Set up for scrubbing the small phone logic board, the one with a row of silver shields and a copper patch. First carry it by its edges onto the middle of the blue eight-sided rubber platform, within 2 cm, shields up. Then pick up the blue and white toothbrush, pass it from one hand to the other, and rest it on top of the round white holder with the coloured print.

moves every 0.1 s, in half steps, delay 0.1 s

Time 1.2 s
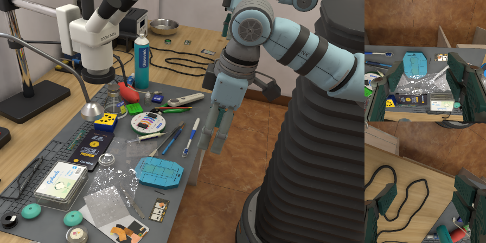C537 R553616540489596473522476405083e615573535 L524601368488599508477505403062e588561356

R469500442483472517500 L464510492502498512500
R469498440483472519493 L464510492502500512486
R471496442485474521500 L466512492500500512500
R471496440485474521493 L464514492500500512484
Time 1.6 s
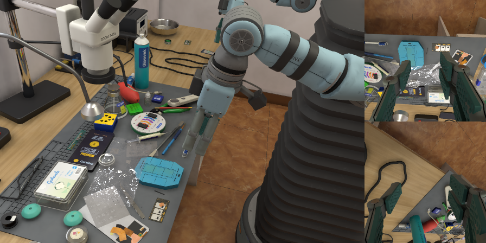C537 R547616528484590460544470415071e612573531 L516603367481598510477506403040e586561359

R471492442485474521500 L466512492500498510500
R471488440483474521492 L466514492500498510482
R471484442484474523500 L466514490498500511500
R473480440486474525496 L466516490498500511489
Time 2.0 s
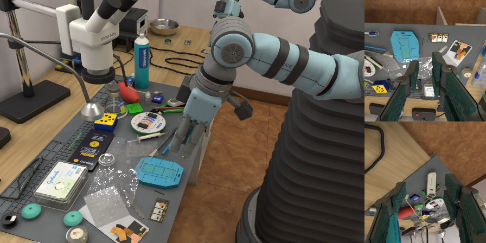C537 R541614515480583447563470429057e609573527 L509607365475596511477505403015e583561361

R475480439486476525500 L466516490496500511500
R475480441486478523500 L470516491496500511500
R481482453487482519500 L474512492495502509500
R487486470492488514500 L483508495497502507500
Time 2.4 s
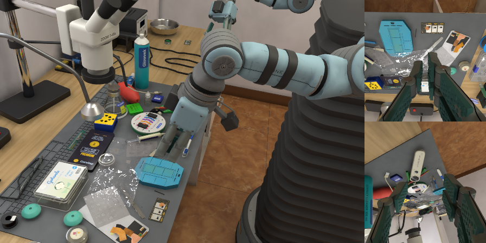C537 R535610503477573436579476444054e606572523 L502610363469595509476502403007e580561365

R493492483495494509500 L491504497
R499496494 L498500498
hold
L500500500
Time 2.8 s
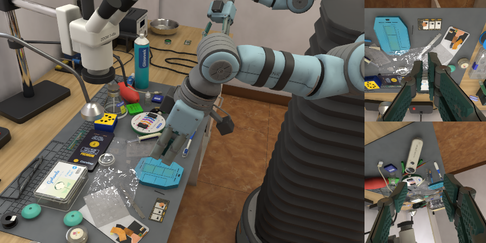C537 R534609500476570433582478448054e605572521 L501611363468594509475500403007e579561366

hold
R500504500 L500504500
R500516500e498514500 L500516500e502518500
R500532500e498532500 L500530500e502534498
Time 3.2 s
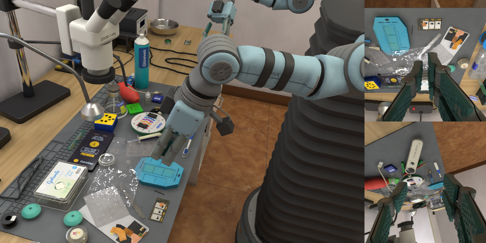C537 R534610500476570433582478448054e606572521 L500612363467594508476500403007e579561366

R500546500e500546500 L500546500e502548500
R500552500e500546500 L498552500e502548502
R500554500e500544500 L500554500e502548502
R500546500e500542500 L500546500e502546500
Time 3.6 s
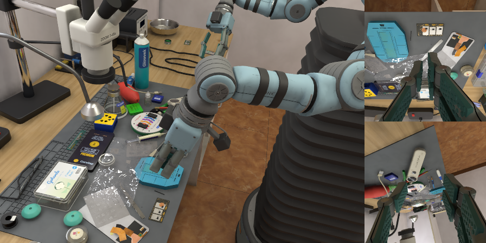C537 R534620500476570433582478448054e606579521 L500622363467594509476500403007e579569366

R500540500e500542500 L500540500e502544498
R500538500e500542500 L500538500e502544498
R500540500e500542500 L500538500e502544498
R500544500e500544500 L500542500e502546500
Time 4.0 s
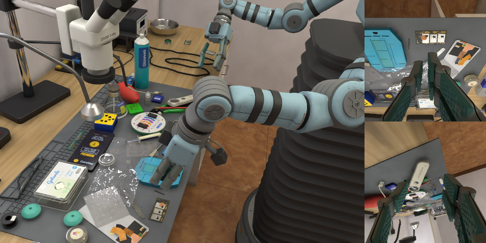C537 R534629500476570433582478448054e605589521 L500631363467594508476500403007e579578366

R500542502e500544502 L500542500e502546498
R500532502e500544502 L500532500e501542496
R502518500e500530500 L500518500e501528496
L500504500
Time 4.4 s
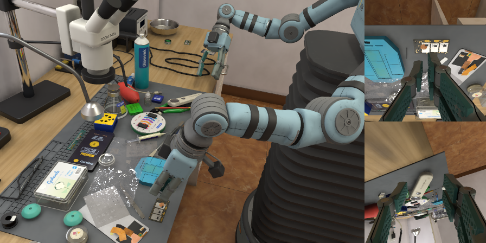C537 R534637500476570433582478447054e605598521 L500639363467594508476500403007e579588366

hold
hold
hold
L498502500
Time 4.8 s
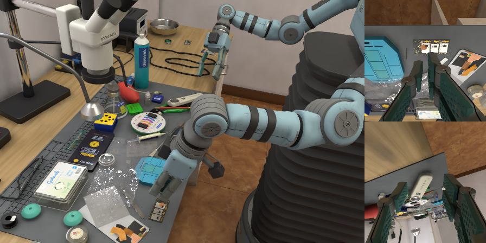C537 R534636500476570433582478448054e606599521 L500638363467594508476500403007e579589366

L488508502
L476516504500498502500
L465526508
L459532509
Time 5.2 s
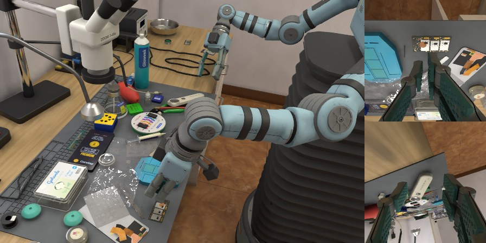C537 R534637500476570433582478447054e606599521 L497641363467594509476501403007e576588368

L469528508
L485520505
L494510501
hold
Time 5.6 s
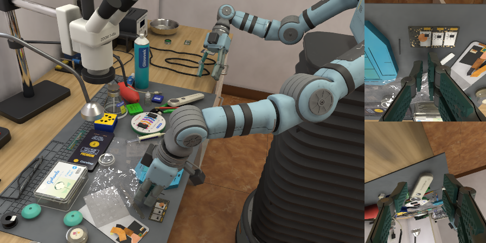C537 R534637500476570433582478447054e606599521 L492646365467594509476501403007e568582375

hold
hold
hold
hold
L500504500
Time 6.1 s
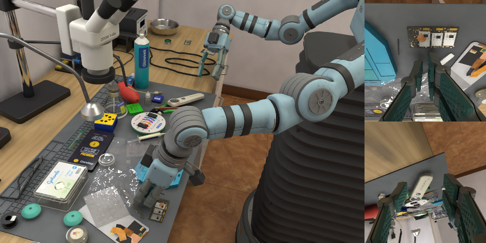C537 R534637500476570433582478448054e606599521 L492646364467594508476500403007e568582375

L500508500
L500508502
L500508502
L500500500
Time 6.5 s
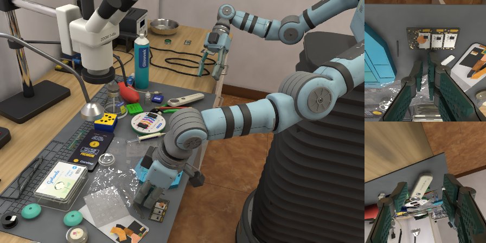C537 R534637500476570433582478448054e606599521 L492647364466594508476500403007e567581376

hold
hold
hold
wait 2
L504500501
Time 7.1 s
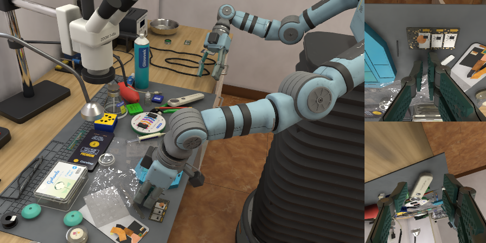C537 R534637500476570433582478448054e606599521 L492647364467594508476500403007e567581376

L508500499
L515500495
L521500494498502500500
L525500493
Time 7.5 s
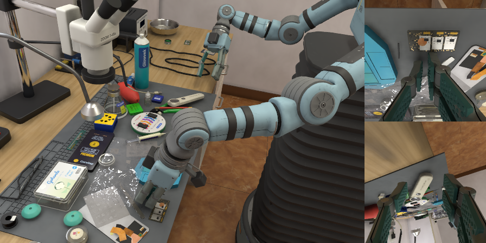C537 R534637500476570433582478448054e606599521 L493647364466594508476500403007e570584374

L527502493
L527502493502500500500
L526504495
L520504497
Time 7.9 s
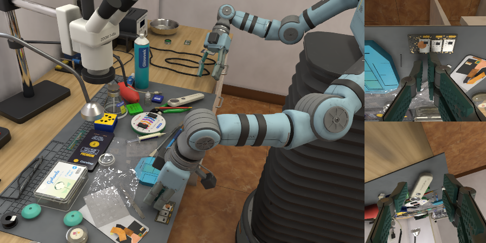C537 R534637500476570433582478448054e605599521 L498647363466594507476499403007e577589370

L515504495
hold
hold
L502504500
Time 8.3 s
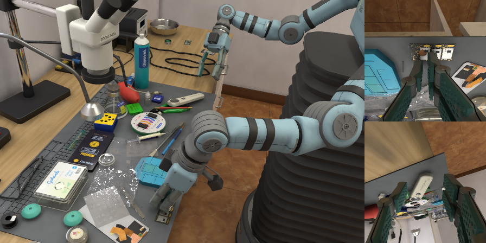C537 R534637500476570433582478448054e606599521 L501647362466594508476499403007e580591367

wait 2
L498504500
L494504501
L486504502
L478504504
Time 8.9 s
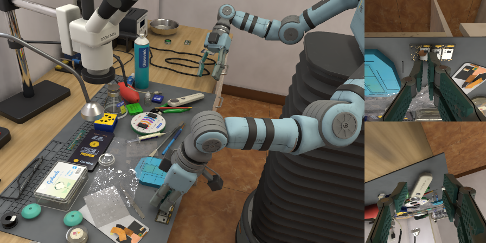C537 R534637500476570433582478448054e606599521 L501647362466594508476499403007e579591368

L482504503
hold
L504504499
L514504498
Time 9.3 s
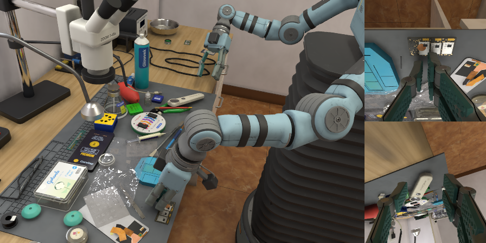C537 R534637500476570433582478448054e606599521 L498647362467594508476500403007e576589370

L518504497
L514504498
L508504497
hold
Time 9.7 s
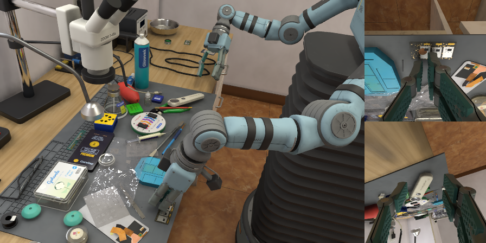C537 R534637500476570433582478448054e606599521 L500647362466594508476499403007e579591368

hold
hold
L498504500
L494504501
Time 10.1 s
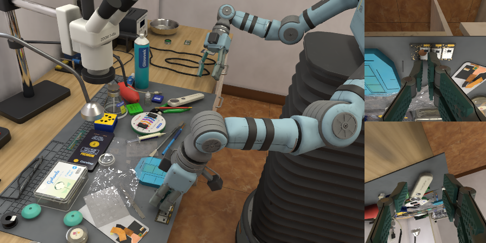C537 R534637500476570433582478448054e606599521 L501647362466594508476499403007e580591367

L486504502
L480504503
L484504503
L492504503
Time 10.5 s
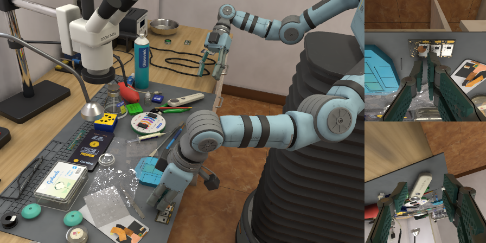C537 R534636500476570433582478448054e606599521 L499647362467594508476500403007e577589369

L506504499
L514504498
L518504497
L513504496
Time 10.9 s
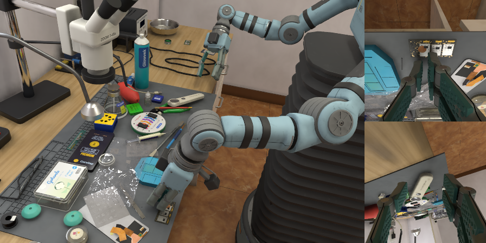C537 R534637500476570433582478447054e606599521 L500647363466594508476499403007e578590369

L508504497
hold
hold
L500504500
L494504501
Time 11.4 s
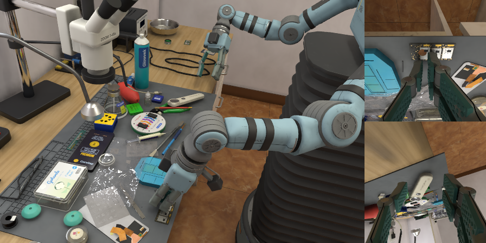C537 R534637500476570433582478448054e606599521 L501647362466594508476499403007e580591367

L487504504
L481504505
L485504505
L492504503
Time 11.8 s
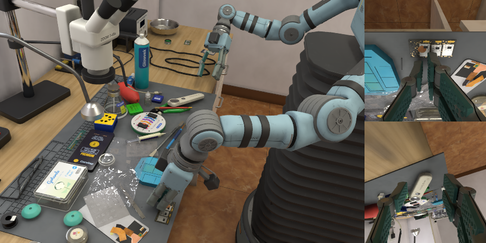C537 R534636500476570433582478448054e606599521 L499647363467594508476500403007e577589369

L506504499
L514504498
L518504497
L514504498
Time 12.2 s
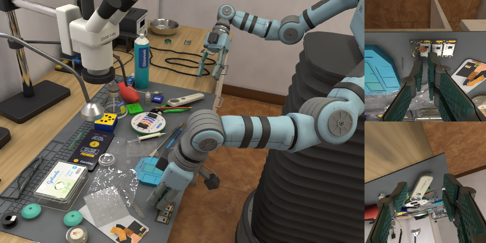C537 R534637500476570433582478447054e606599521 L500647363466594508476499403007e578590369

L509504496
hold
hold
L502504500
hold
